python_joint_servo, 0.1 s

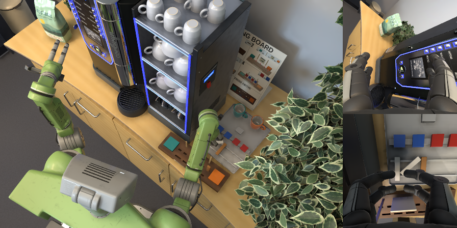R joints -9 7 59 58 111 153 -134, 581 -135 71, 16 -4 -99, -24 -97 0, 15, tips 18 -16 130, 18 15 131, -18 15 131, -18 -16 131. L joints 49 13 76 87 136 147 -90, 443 524 440, 74 50 -44, 60 -20 78, 126, tips 18 74 147, 18 -74 147, -18 -74 147, -18 74 147. Torso joints 646. Base. Camera -19 -275 1493, 39 23 -89, 47 -88 -2
right.servo_j([-0.154, 0.128, 1.024, 1.012, 1.942, 2.677, -2.336])
right.gripper.move(0.015)
right.move_thumb(0.018, -0.016, 0.130)
right.move_index(0.018, 0.015, 0.131)
right.move_middle(-0.018, 0.015, 0.131)
right.move_ring(-0.018, -0.016, 0.131)
left.servo_j([0.856, 0.229, 1.321, 1.521, 2.366, 2.560, -1.574])
left.gripper.move(0.126)
left.move_thumb(0.018, 0.074, 0.147)
left.move_index(0.018, -0.074, 0.147)
left.move_middle(-0.018, -0.074, 0.147)
left.move_ring(-0.018, 0.074, 0.147)
torso.move(0.646)
base.move(0.000, 0.000, 0.000)

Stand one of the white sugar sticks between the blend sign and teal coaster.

right.servo_j([-0.127, 0.299, 0.923, 0.841, 1.980, 2.691, -2.342])
right.move_thumb(0.018, -0.015, 0.131)
right.move_ring(-0.018, -0.015, 0.131)
left.servo_j([0.858, 0.228, 1.323, 1.520, 2.366, 2.562, -1.576])
